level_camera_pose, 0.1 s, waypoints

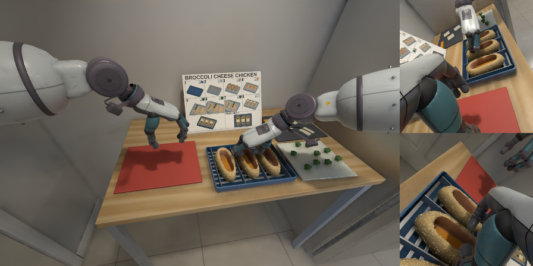R 189 447 438, -7 96 26, -99 -4 -12, 16, tips 24 32 133, 26 83 135, 9 54 90. L -106 340 396, -1 100 -1, -90 -1 -43, 67, tips 22 -14 153, 30 -101 155, 6 -102 155. Base. Camera 1369, 0 61 79, 100 0 0
R547612360493596526401496488016t500500500i500500500m500500500 L474585349499600499410499457067t500500500i500500500m500500500 B500500500

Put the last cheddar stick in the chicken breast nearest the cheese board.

R547611360493596527401496488016t500500501m500501502 L474585349499600499410499457068i500501500m500499500
